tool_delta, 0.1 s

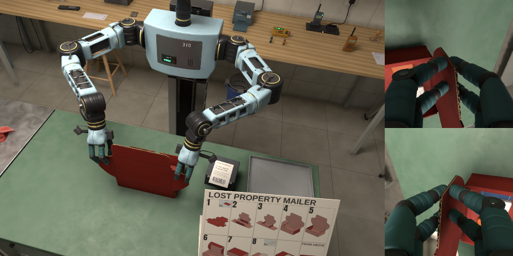R -283 882 634, 7 93 -36, 21 34 92, 0, tips 19 -7 131, 19 7 131, -19 6 131, -19 -8 131. L 7 882 569, -21 93 -30, -21 -35 -91, 0, tips 19 6 131, 19 -9 131, -19 -7 130, -19 8 131. Base. Camera 1882, 3 74 67, 100 -5 0

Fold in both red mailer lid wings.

R499500499500500500500t500522486i500466475m500466474r500536473 L500500500500500500501t500475483i500537472m500533475r500465475 B500500500
